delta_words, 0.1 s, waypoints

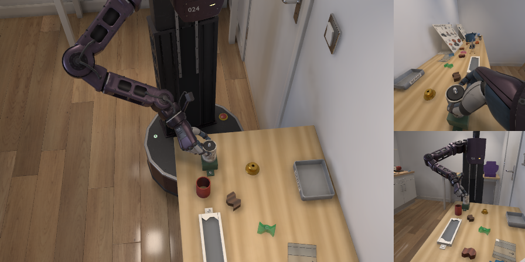R 22 1050 690, 74 67 2, 2 0 -100, 26, tips 13 13 105, 12 66 106, 5 36 62, -8 33 55, -18 32 50. Base. Camera 1146, -1 81 58, 100 1 0

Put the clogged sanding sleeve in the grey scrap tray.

R up 47 close 15t501508499i501491499m500500494r500500496l501500496 B500500500
